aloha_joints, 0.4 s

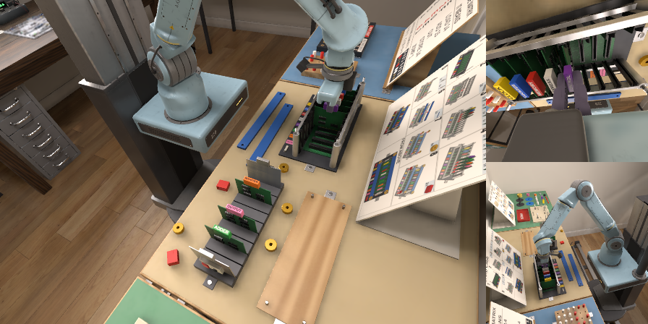R joints 18 31 31 111 -36 51 13, 526 42 101, 0 1 -100, -1 -100 -1, 8. Torso joints 459. Base. Camera 629 -546 567, -37 53 -76, 88 46 -11
[0.313, 0.545, 0.540, 1.931, -0.623, 0.892, 0.222, 0.12, 0.459, 0.000, 0.000, 0.000]

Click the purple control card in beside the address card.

[0.317, 0.542, 0.543, 1.931, -0.618, 0.894, 0.215, 0.26, 0.460, 0.000, 0.000, 0.000]
